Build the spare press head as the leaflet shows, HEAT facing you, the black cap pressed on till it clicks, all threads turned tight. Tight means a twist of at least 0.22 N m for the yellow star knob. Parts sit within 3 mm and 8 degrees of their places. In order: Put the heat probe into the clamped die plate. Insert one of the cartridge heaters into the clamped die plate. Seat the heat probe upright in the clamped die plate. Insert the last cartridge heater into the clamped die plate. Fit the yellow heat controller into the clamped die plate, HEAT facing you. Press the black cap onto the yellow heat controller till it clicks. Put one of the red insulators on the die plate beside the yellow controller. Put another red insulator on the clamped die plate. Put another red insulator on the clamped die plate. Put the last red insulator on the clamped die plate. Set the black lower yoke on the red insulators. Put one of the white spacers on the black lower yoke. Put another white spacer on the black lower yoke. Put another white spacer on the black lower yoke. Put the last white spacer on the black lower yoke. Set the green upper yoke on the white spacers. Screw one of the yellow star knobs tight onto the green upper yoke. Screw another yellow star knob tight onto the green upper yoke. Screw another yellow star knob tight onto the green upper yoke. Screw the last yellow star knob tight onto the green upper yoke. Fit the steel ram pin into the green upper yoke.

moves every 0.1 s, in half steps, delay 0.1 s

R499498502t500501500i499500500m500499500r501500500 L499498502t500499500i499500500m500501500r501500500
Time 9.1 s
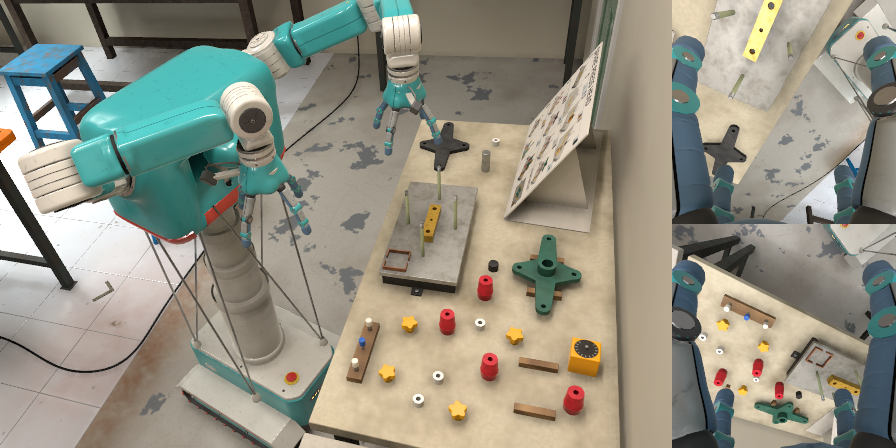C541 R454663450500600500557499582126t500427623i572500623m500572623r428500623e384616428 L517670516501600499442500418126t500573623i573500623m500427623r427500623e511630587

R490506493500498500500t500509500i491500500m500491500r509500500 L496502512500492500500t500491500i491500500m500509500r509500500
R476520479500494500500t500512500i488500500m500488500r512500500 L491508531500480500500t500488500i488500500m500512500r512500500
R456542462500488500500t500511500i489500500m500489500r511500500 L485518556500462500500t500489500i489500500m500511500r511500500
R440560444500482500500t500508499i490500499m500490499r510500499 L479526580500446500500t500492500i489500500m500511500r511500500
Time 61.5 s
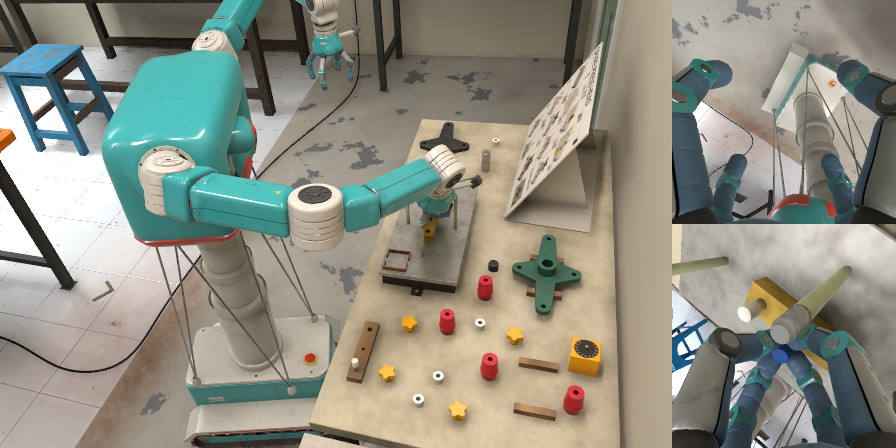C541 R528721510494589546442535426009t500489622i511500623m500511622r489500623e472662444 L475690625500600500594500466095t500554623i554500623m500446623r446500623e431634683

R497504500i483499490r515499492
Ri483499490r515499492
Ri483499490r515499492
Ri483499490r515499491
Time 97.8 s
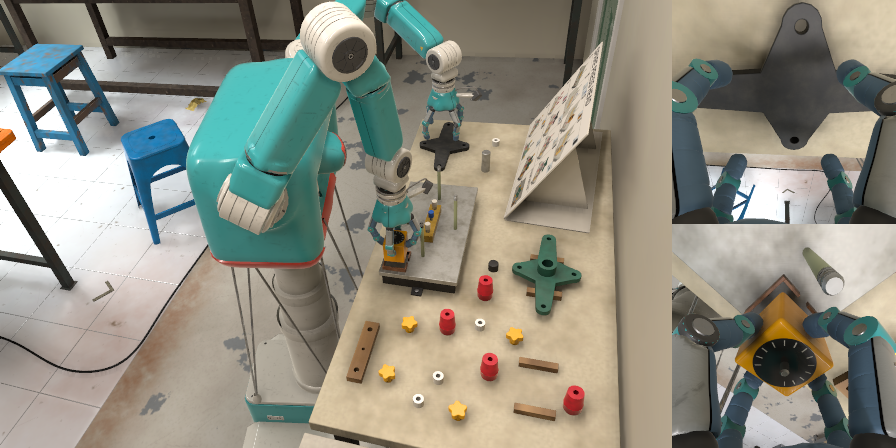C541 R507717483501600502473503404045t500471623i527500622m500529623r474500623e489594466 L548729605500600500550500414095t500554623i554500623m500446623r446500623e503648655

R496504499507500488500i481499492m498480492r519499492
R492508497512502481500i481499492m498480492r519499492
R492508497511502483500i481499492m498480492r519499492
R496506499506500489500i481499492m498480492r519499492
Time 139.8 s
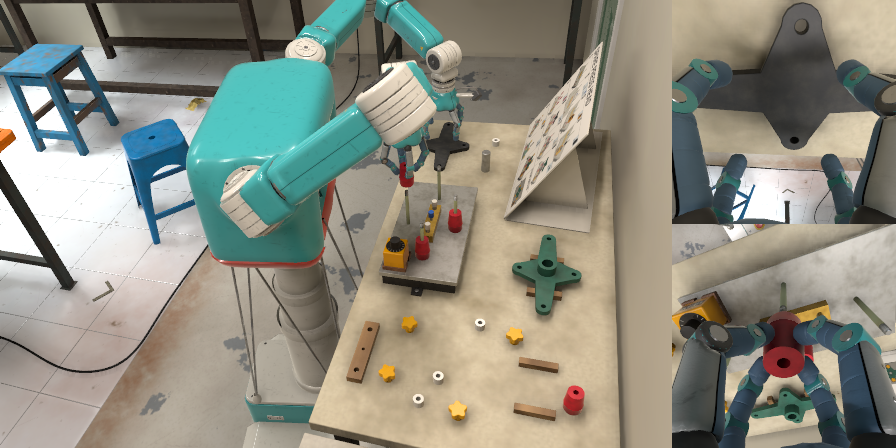C541 R515693515500600500599500516025t500481623i518500623m500520623r480500622e509613447 L548729605500600500550500414095t500554623i554500623m500446623r446500623e503648655

hold
R497506500503500502500
R497512500505500504500
R497514500
R497512500502500501500
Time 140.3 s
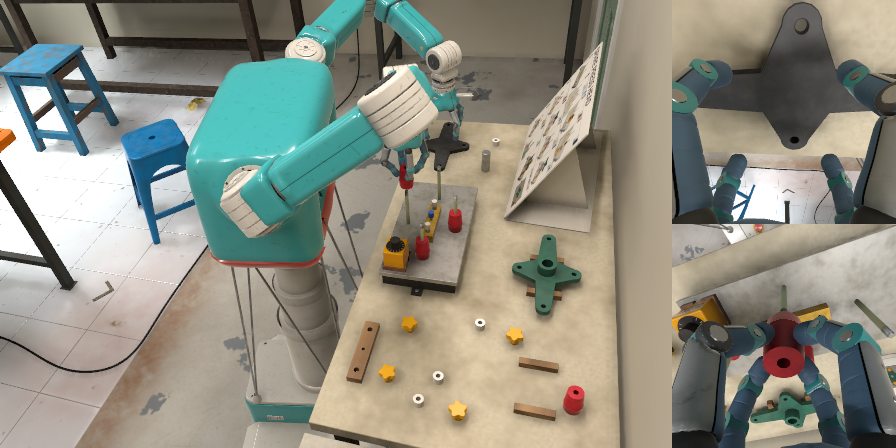C541 R515694515499600502599501516025t500481623i518500623m500520623r480500622e510614446 L548729605500600500550500414095t500554623i554500623m500446623r446500623e503648655

R497510500e502502504
R498508499e502502504
R497508500e502502504
R497508500e503504502
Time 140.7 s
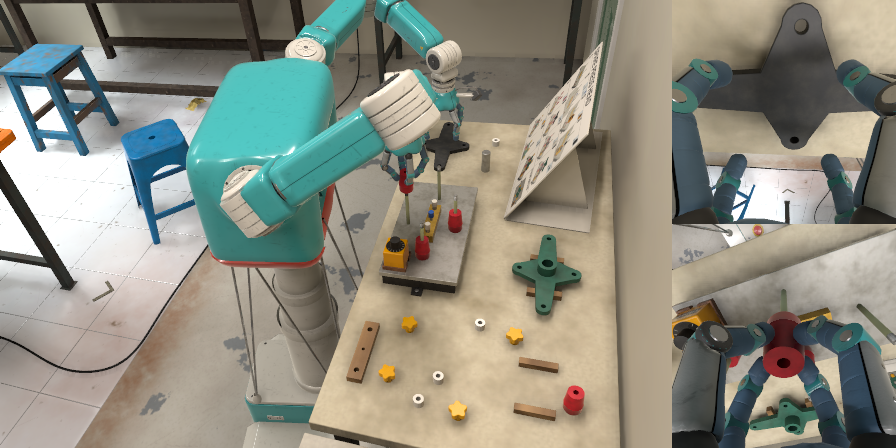C541 R515697515498600502599501516025t500481623i518500623m500520623r480500622e511615446 L548729605500600500550500414095t500554623i554500623m500446623r446500623e503648655

R500504500e502504501
R501504498e503504500
Re501502498
hold
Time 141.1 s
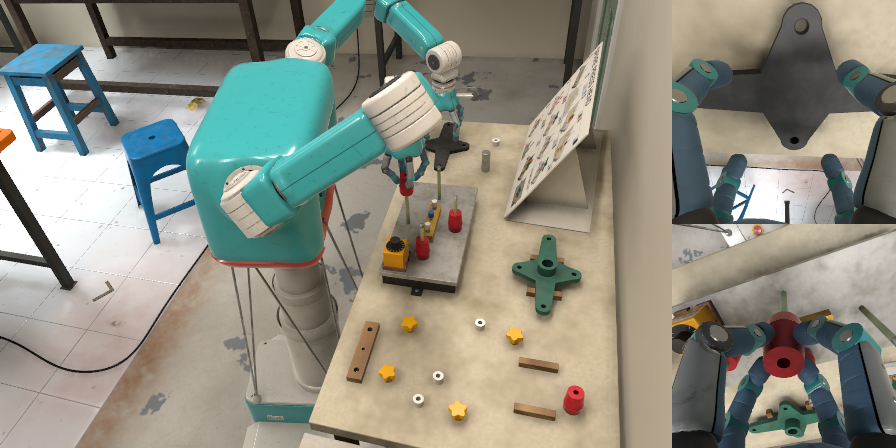C541 R515699515498600502599501516025t500481623i518500622m500520623r480500622e511616446 L548729605500600500550500414095t500554623i554500623m500446623r446500623e503648655

hold
hold
R500506500
R500520500
R496536502497500498500i484500492m499481491
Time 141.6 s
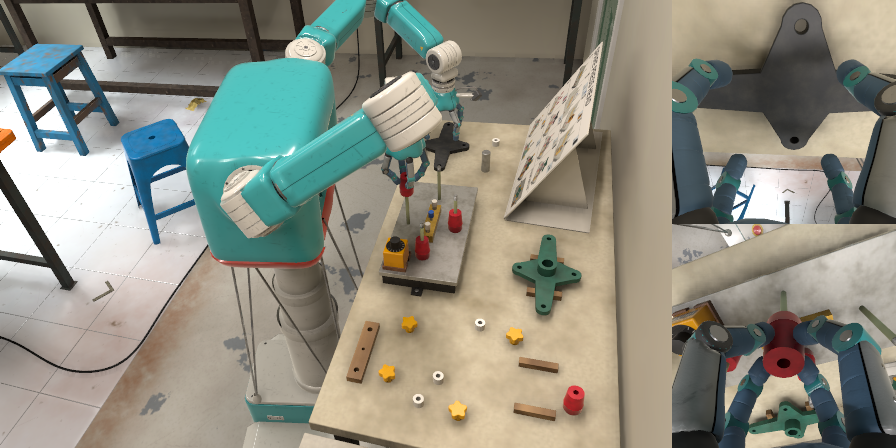C541 R515700514498600502599501516025t500481623i518500622m500520623r480500622e511616447 L548729605500600500550500414095t500554623i554500623m500446623r446500623e503648655

R495546504496500495500
R496554502e510516530
R497560500
R497562500m499481491
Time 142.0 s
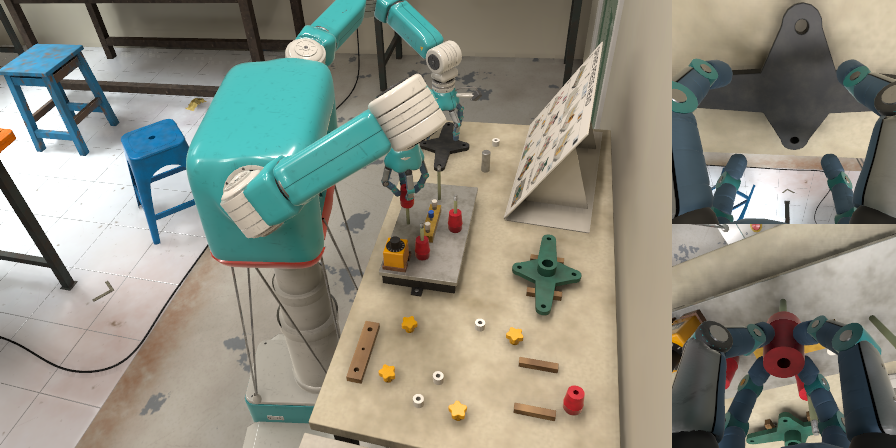C541 R515710515500600501599500516025t500481623i518500623m500520623r480500622e513620451 L548729605500600500550500414095t500554623i554500623m500446623r446500623e503648655

R497558500m499481491
R497540500m499481491
R497520500m499481491
Rm499481491
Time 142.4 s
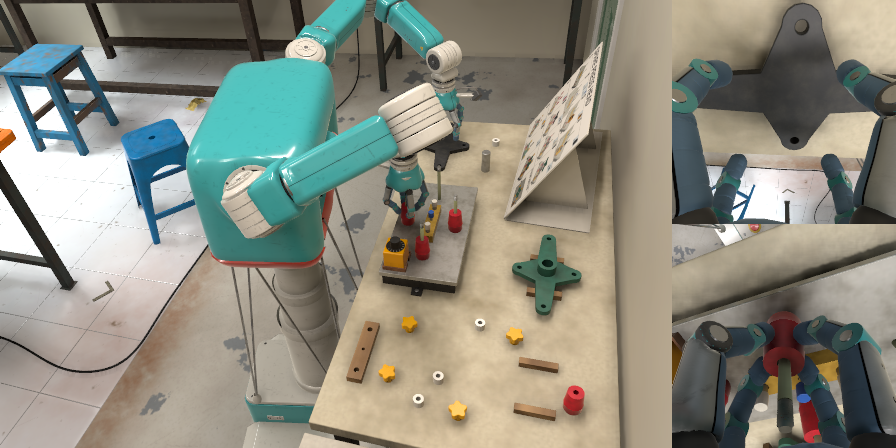C541 R514722515500600501599500516025t500481623i518500623m500520623r480500622e517626455 L548729605500600500550500414095t500554623i554500623m500446623r446500623e503648655

Rm499481491
Rm499481491
Rm499481491
Rt500509496i488500495m499486494r513500494
Rt500503498i496500498m500495498r505500498
Rt500499500i501500500m500501500r499500500
R498496499t500498500i502500500m500502500r498500500
R498494499t500497500i503500500m500503500r497500500
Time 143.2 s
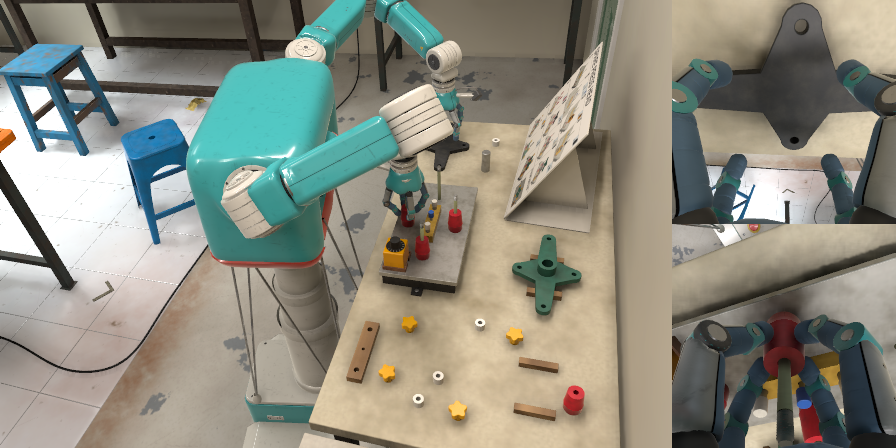C541 R514723515500600501599499516028t500480623i520500623m500522623r478500623e517626455 L548729605500600500550500414095t500554623i554500623m500446623r446500623e503648655

R499492502t500496500i504500500m500504500r496500500
R499486502t500491500i509500500m500508500r491500500
R500466500498502499500r493500500
R500442497498504499500t500494500i507500500
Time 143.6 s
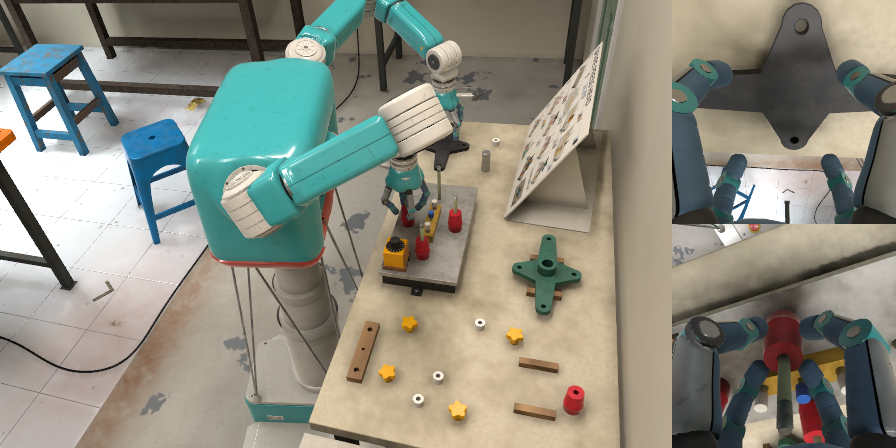C541 R514721515500600501599500515040t500474623i525500623m500527623r473500623e517626455 L548729605500600500550500414095t500554623i554500623m500446623r446500623e503648655

R503418492500510500500e476454472
R511406483500518500500e470452460
R529426462500520500500e477468445
R546460437499520502500e485490431
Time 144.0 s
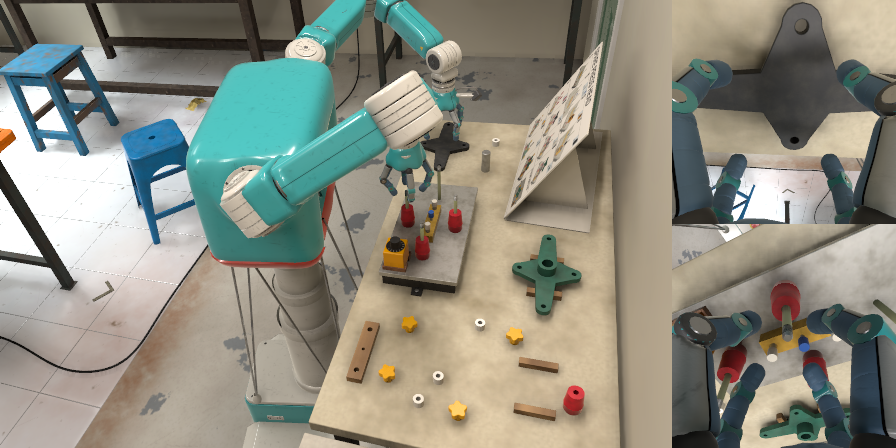C541 R516704512501600500600499506048t500470623i530500623m500531623r469500623e512617449 L548729605500600500550500414095t500554623i554500623m500446623r446500623e503648655

R563492414499520502500e491506423
R571512403500522500500e493520420
R574518400500524500500e491524423
R573518397500524500500e491528430
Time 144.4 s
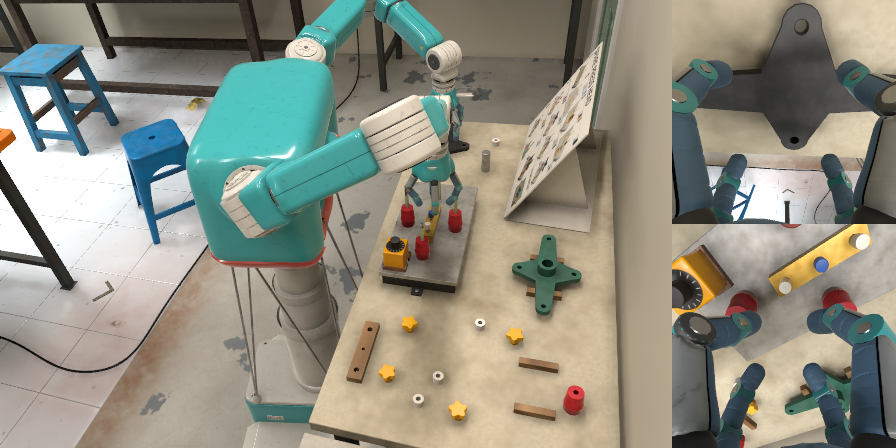C541 R530703494500600501600500490048t500470623i531500623m500531623r469500623e509617433 L548729605500600500550500414095t500554623i554500623m500446623r446500623e503648655

R572518399500524500500e488526436
R574518400498524499500
R575518399498524499500
R573518397498522499500
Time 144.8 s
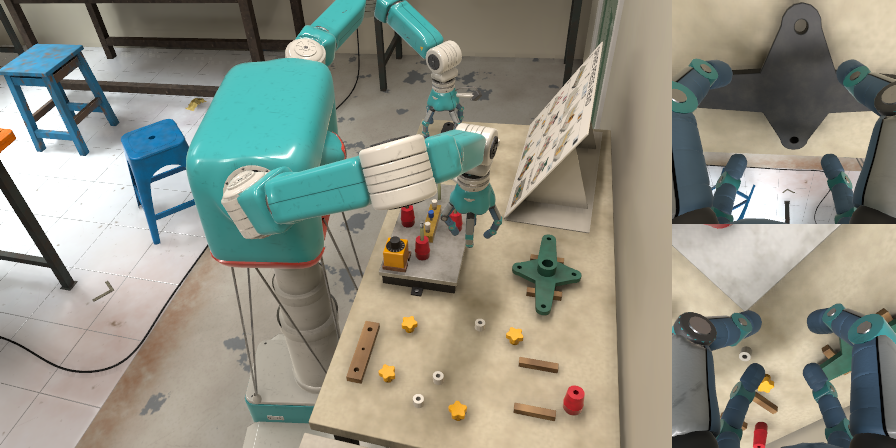C541 R546707472500600500596500473048t500470623i531500623m500531623r469500623e507623419 L548729605500600500550500414095t500554623i554500623m500446623r446500623e503648655

R566520394500522500500
R558520391500524500500e493528467
R549520386498524499500e487522467
R538520383498524499500
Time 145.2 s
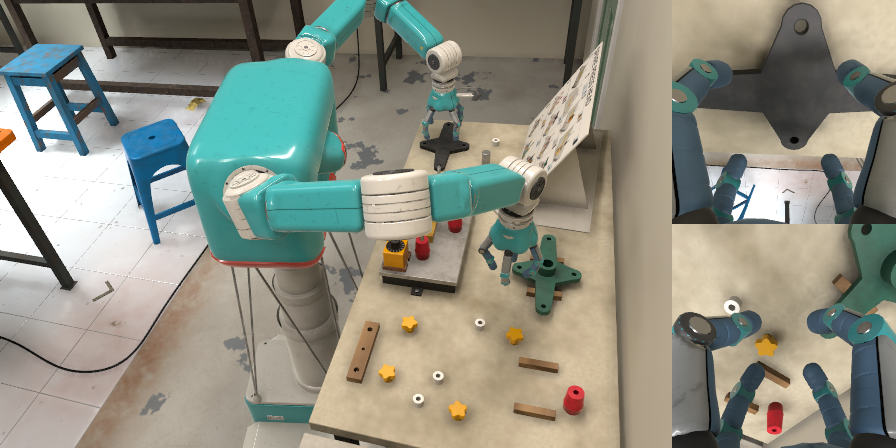C541 R562712446500600500589500455048t500470623i531500623m500531623r469500623e505632409 L548729605500600500550500414095t500554623i554500623m500446623r446500623e503648655

R531522380500524500500
R529522379500524500500
R529520379498522499500
R528520381498522499500
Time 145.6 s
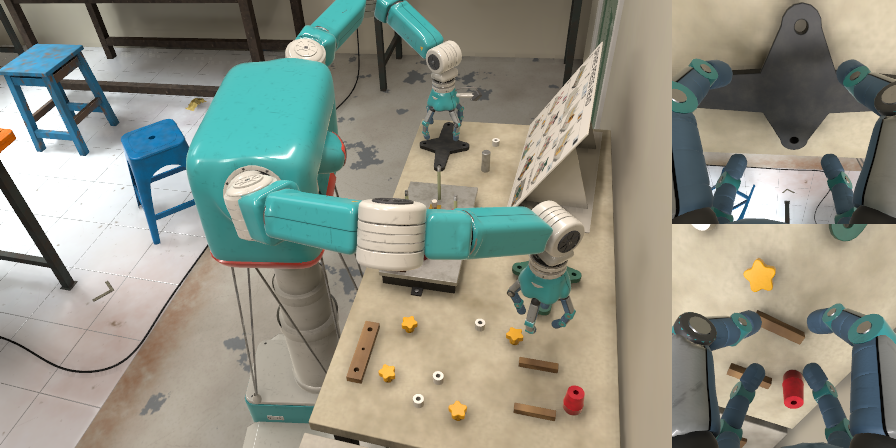C541 R568717423500600501581500441048t500470623i531500623m500531623r469500623e502637403 L548729605500600500550500414095t500554623i554500623m500446623r446500623e503648655

R527520382500524500500
R526520389499522502500e514542505
R522516411497518500500
R516508439498512499500
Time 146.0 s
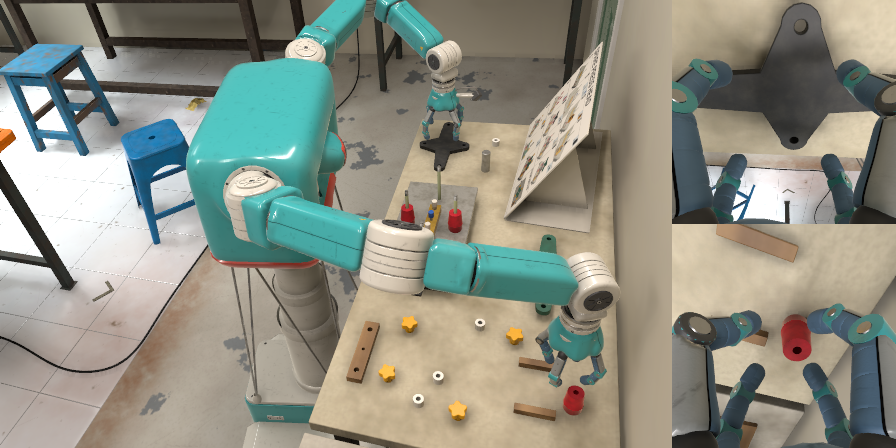C541 R574722398499600500570501429048t500470623i531500623m500531623r469500623e504646401 L548729605500600500550500414095t500554623i554500623m500446623r446500623e503648655

R506502469
R500498490
hold
hold
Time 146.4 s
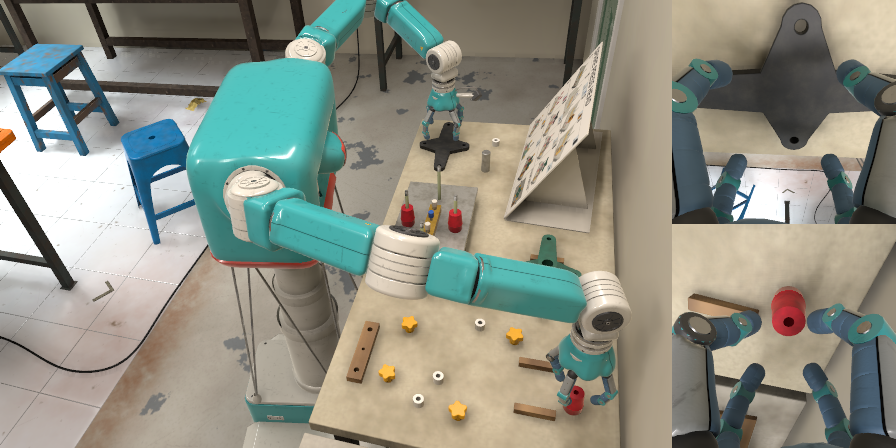C541 R575723392500600500568500426048t500470623i531500623m500531623r469500623e506651402 L548729605500600500550500414095t500554623i554500623m500446623r446500623e503648655

R504510508t500503500i496500500m500495499r503500500
R507520513t500504500i495500500r504500500
R506530512m500495500
R504530505t500504500i495500500m500496500r504500500
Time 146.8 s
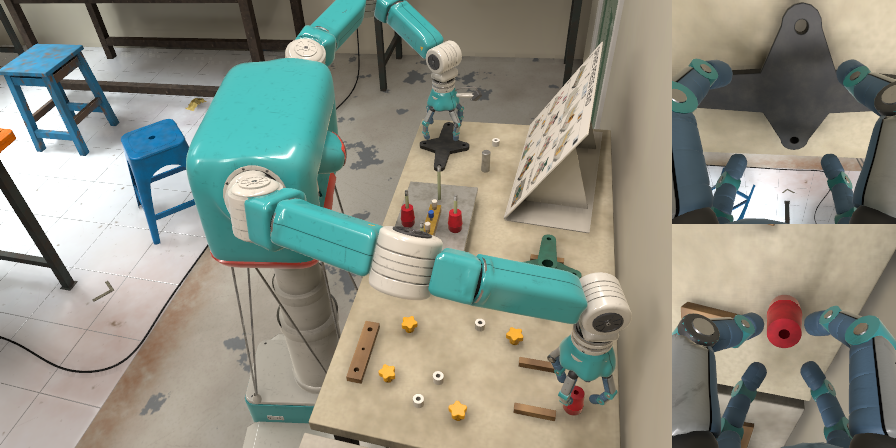C541 R577726394500600500568500426041t500473623i528500623m500527623r472500623e507652403 L548729605500600500550500414095t500554623i554500623m500446623r446500623e503648655

R499526502t500504500i495500500m500496500r504500500
R499520502t500504500i495500500m500495500
R497512500t500504500i495500500m500495500r504500500
R498508499t500504500i495500500m500496500r504500500
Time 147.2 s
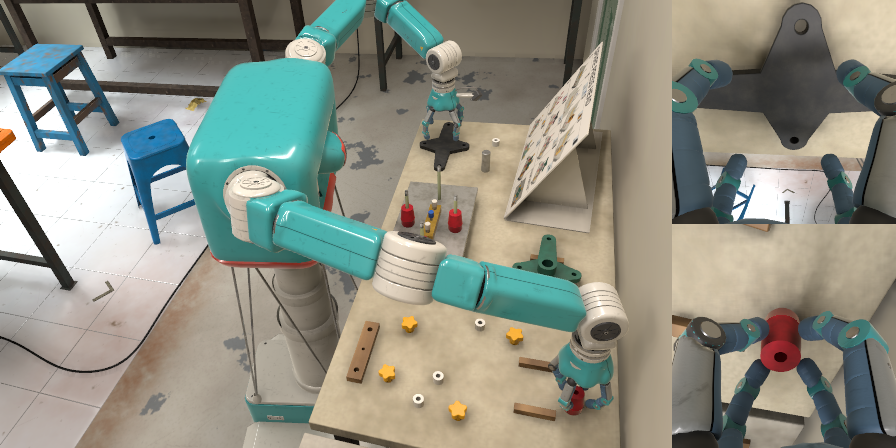C541 R577732395500600500568500426032t500477623i522500623m500523623r476500623e508656404 L548729605500600500550500414095t500554623i554500623m500446623r446500623e503648655

Rt500504500i495500500m500495500r504500500
Rt500499500i495500500m500500501r504500500
Rt500502499i496500498m500496498r503500499
Rt500507497i489500495m500489495r510500496
Rt500512495i483500491m500482491r517500492
Rt500512494i483500491r517500491
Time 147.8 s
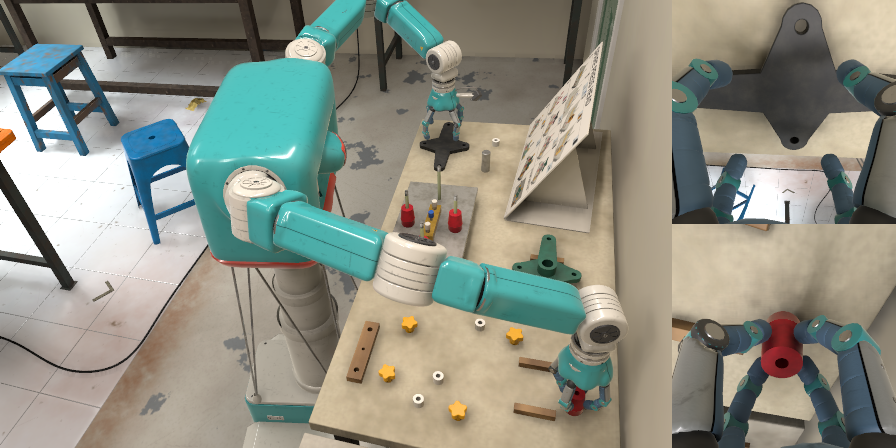C541 R577733394500600500568500426027t500479623i519500623m500520623r478500623e508657404 L548729605500600500550500414095t500554623i554500623m500446623r446500623e503648655

Rr517500492
Rt500511495
hold
hold
hold
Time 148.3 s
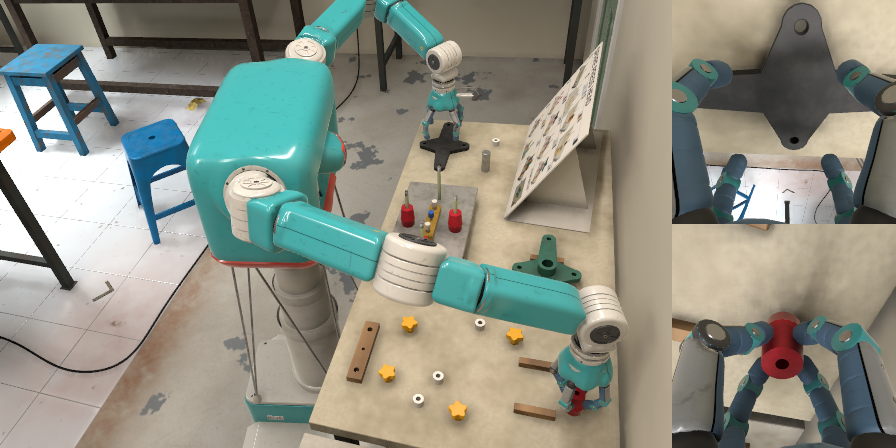C541 R577733394500600500568500426025t500480622i518500623m500519623r479500622e508657404 L548729605500600500550500414095t500554623i554500623m500446623r446500623e503648655

R497494500
hold
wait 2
R498484506
R493470515500502500500
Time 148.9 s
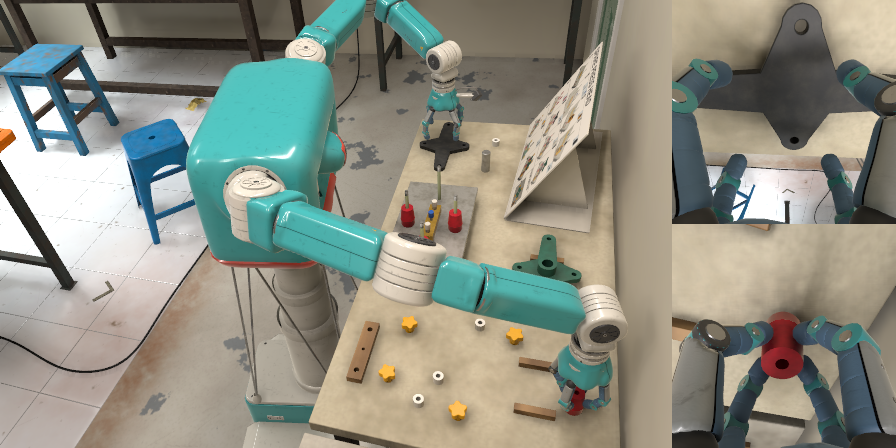C541 R577733394500600500568500426025t500480622i518500623m500519623r479500622e508657404 L548729605500600500550500414095t500554623i554500623m500446623r446500623e503648655

R486460545
R477456576
R469452600e484432498
R464452611500502500500
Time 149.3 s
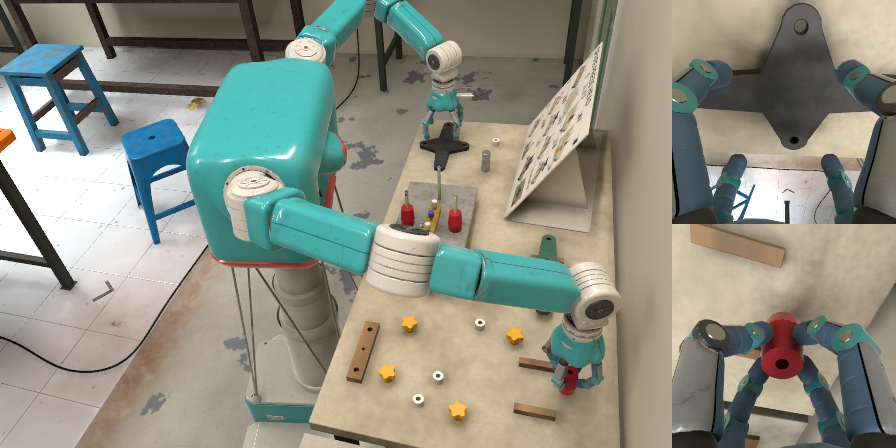C541 R574726404500600500567500426025t500480622i518500623m500519623r479500622e505648402 L548729605500600500550500414095t500554623i554500623m500446623r446500623e503648655

R464454616
R464456616
R464456616
R465456619500502500500e506454535
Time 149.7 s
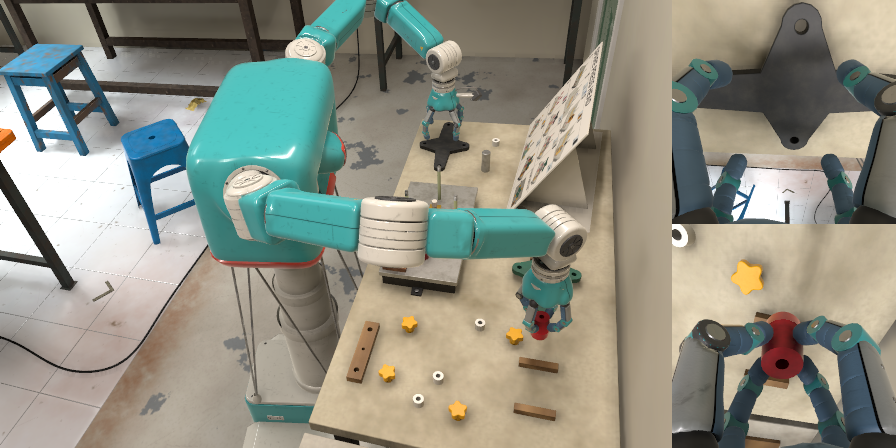C541 R567716428500600500566500425025t500480622i518500623m500519623r479500622e503636404 L548729605500600500550500414095t500554623i554500623m500446623r446500623e503648655

R465456619e510456543
R465458619e512460547
R464460616e514466551
R464458616501502498500e514464558
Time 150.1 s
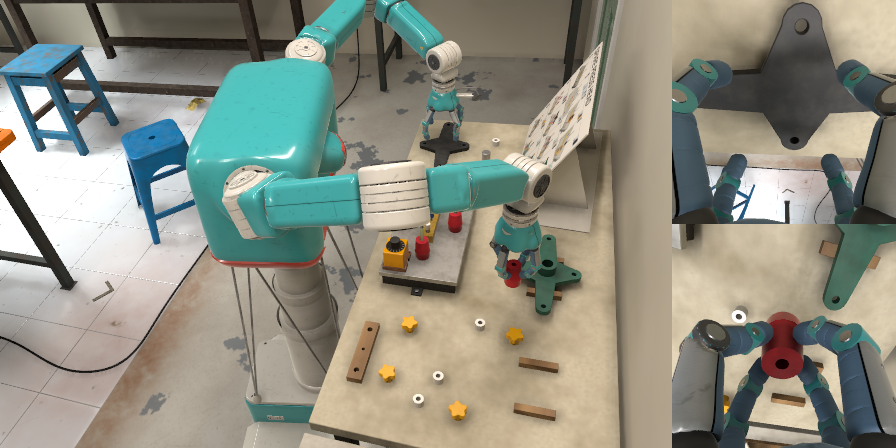C541 R560708453500600499566500425025t500480622i518500623m500519623r479500622e505627413 L548729605500600500550500414095t500554623i554500623m500446623r446500623e503648655

R464458616e513466562
R466458617e513470568
R464462616502502501500e514474574
R463462618
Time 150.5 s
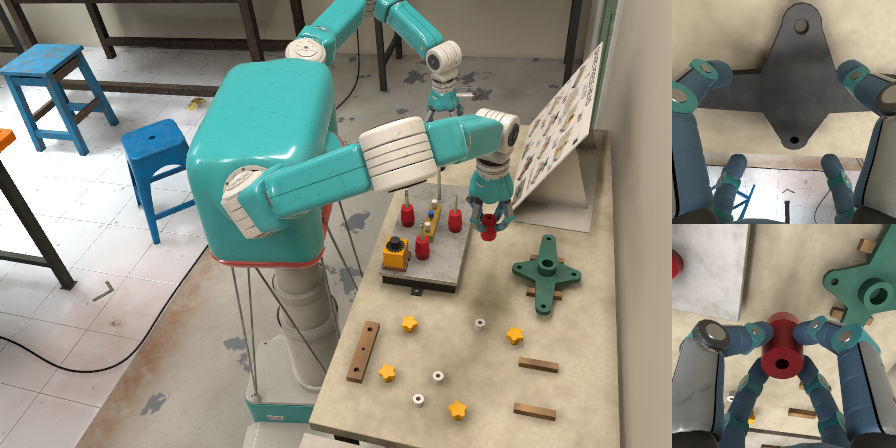C541 R552699481501600500565499424025t500480622i518500623m500519623r479500622e509618430 L548729605500600500550500414095t500554623i554500623m500446623r446500623e503648655

R465462619
R465466619500502500500
R465470619
R465472619e497490596
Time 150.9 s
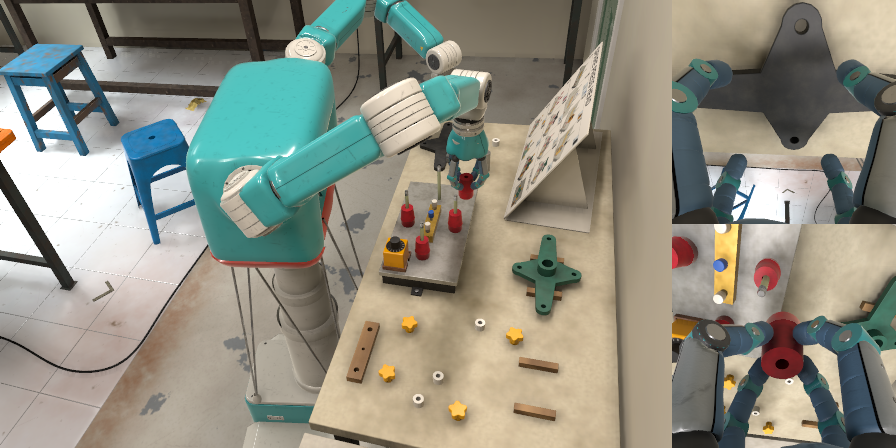C541 R545693503500600500564500423025t500480622i518500623m500519623r479500622e510615444 L548729605500600500550500414095t500554623i554500623m500446623r446500623e503648655

R464480616e493496598
R468492609501502498500e492504592
R475508579
R485520546
